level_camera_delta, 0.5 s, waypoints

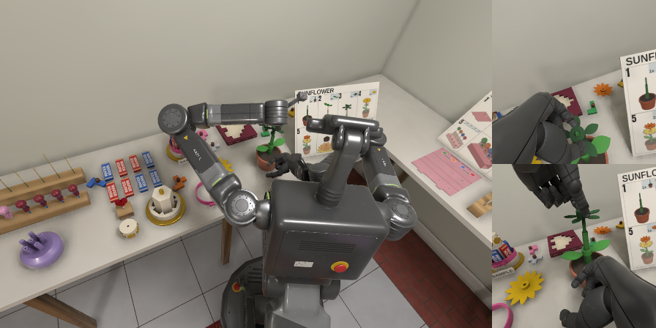R 154 767 624, -70 71 8, 12 0 99, 24, tips 15 20 124, 15 74 125, 7 43 74, -10 40 66, -22 39 59. L 165 658 749, 37 91 21, 47 1 -88, 11, tips 15 -28 124, 15 -65 125, 7 -43 67, -10 -42 60, -21 -40 55. Base. Camera 886, 7 76 64, 100 -8 0

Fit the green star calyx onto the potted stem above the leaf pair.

R500500500500500500500t499501500i500499500m500500499r500500499l500500500 L500513500500500500489t501496499i500505499m500500500r500500500l500500500 B500500500
